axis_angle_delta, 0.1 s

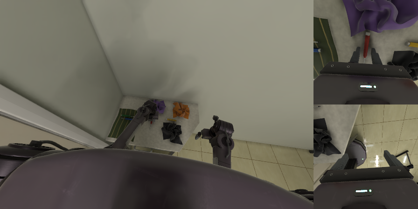R 346 -278 904, 0 0 -100, 0 -100 0, 110. L 462 104 819, 0 0 -100, 1 -100 0, 33. Base. Head 9 57. Camera 123 10 1597, 53 8 -84, 15 -99 0

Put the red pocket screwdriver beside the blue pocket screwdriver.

right position: 0.0 0.0 0.0; rotation: -0.41 -0.91 0.06 0.1
left position: 0.0 0.0 -0.5; rotation: -0.28 -0.90 0.34 0.2
base: 0.0 0.0 0.0
